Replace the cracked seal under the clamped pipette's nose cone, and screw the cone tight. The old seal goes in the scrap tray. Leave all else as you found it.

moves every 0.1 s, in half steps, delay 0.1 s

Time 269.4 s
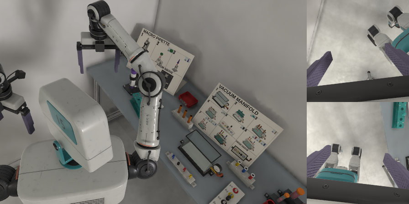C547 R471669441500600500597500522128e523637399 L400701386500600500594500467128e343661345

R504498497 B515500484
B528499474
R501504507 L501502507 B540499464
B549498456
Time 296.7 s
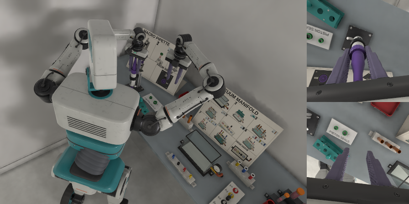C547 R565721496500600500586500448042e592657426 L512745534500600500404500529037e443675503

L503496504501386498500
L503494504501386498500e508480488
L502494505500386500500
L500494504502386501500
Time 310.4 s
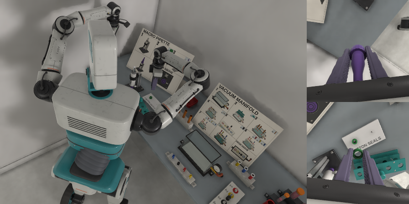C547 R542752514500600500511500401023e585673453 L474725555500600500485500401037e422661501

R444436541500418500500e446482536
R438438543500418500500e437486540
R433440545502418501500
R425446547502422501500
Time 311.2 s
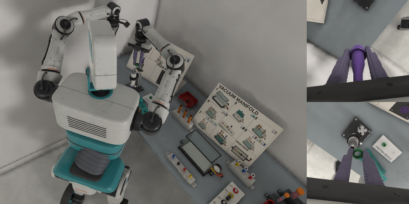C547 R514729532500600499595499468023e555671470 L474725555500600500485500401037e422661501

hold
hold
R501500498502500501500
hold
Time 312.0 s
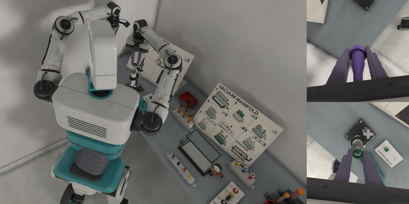C547 R512731534500600501596501474023e554672471 L474725555500600500485500401037e422661501

R500516500
R500520500
R500522500
R500522500
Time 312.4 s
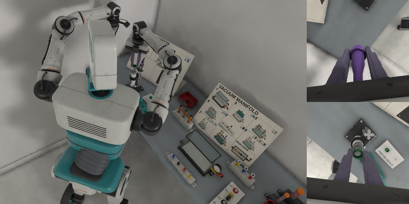C547 R512735534500600500597500474023e554674472 L474725555500600500485500401037e422661501

R500522500
R500522500
R500520500
R500512500
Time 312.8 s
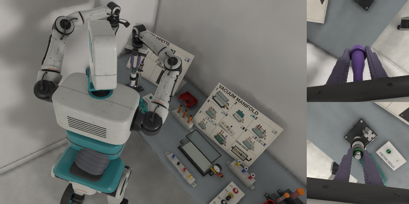C547 R512740534500600500596500474023e555676473 L474725555500600500485500401037e422661501

hold
R500500500
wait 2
R500504500
R500508500
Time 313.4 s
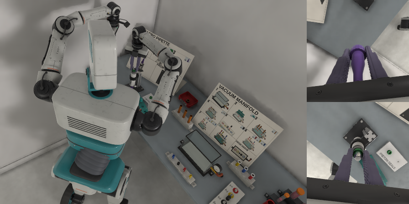C547 R512741534500600500596500474023e556676473 L474725555500600500485500401037e422661501

R500510500
R500508500
R501508498
R501512498
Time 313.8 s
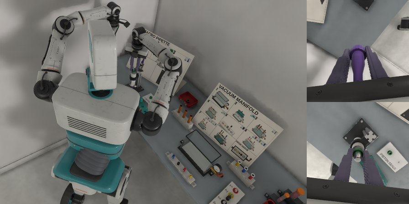C547 R512743534500600500596500474023e556677473 L474725555500600500485500401037e422661501

R500500500
hold
hold
hold
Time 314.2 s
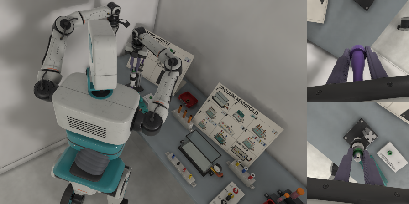C547 R512743534500600500596500474023e556677473 L474725555500600500485500401037e422661501

hold
hold
R500500500500500500518
hold
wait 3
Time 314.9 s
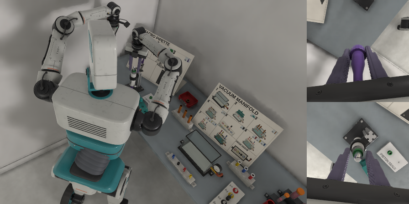C547 R512743534500600500596500474041e556677473 L474725555500600500485500401037e422661501

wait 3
R501464498
R504428497
R518422487500502500500
R538440474500506500500 L504500497
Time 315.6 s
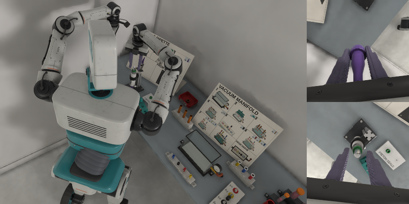C547 R512735533500600500596500474041e555674472 L474725555500600500485500401037e422661501

R560462461500508500500 L528500485
R572482449500510500500 L555500470
R580490444500512500500 L577502458
R580490444497512501500e575490444 L589504451
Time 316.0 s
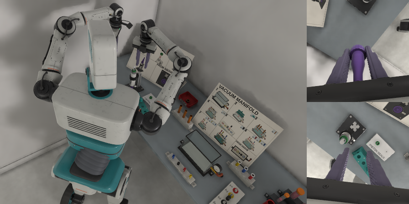C547 R524726525500600501595500468041e567669464 L480725552500600500485500401037e425661501

R580490444497512501500 L593504448
R580492444498512499500 L593502448
R580492444498512499500 L588506450
R581490444498512499500 L577512458
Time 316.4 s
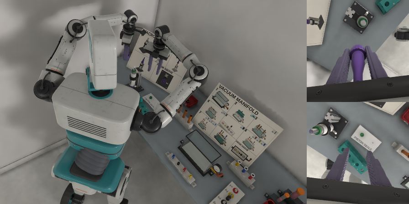C547 R541724513500600501591501460041e584668451 L500726540500600500485500401037e438661498

R579490445498512499500 L551524474
R576490446498510499500e543508436 L525536486
R563492455498508499500e532506445 L507542495
R546494465498508499500e522506460 L500540500
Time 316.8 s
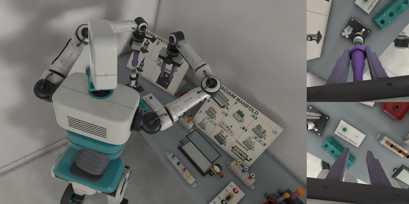C547 R559722501500600501588501452041e595671437 L512731534500600500485500401037e447664496

R526498484 L499536502
R509500496 L499530502
hold
L500504500
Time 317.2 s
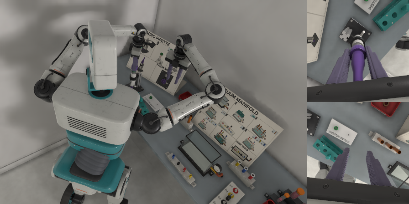C547 R565721496500600500586500449041e598672431 L512739534500600500485500401037e446666498

hold
hold
L500500500
L500504500
L500510500
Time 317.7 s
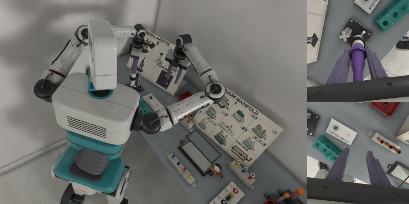C547 R565721496500600500586500449041e598671431 L512740534500600500485500401037e446666498

L500512500
L500510500
L500510500
L500510500
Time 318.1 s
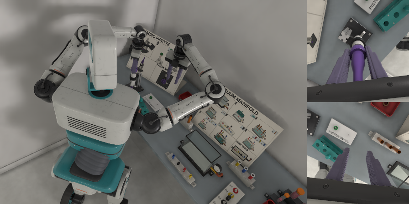C547 R565721496500600500586500449041e598671431 L512742534500600500485500401037e446667498

L500510500
L499510502
L499510502
L500510500
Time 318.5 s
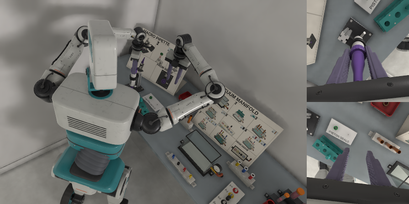C547 R565721496500600500586500449041e598671431 L512744534500600500485500401037e446668499

L500510500
L500512500
L500500500
hold
hold
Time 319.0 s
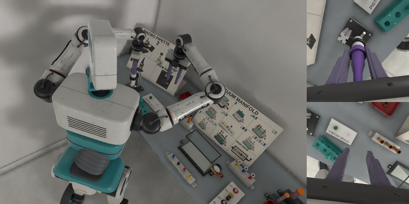C547 R565721496500600500586500449041e598671431 L512745534500600500485500401037e446669499

hold
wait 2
L500502500500548500500
L500502500500596500500
L500502500500612500500
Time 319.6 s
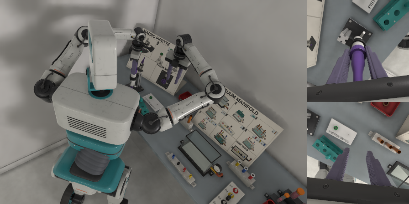C547 R565721496500600500586500449041e598671431 L512745534500600500471500404037e446669499

L500502500500614500500
L501502503500614500500
L501502503500614500500
L501502503500614500500
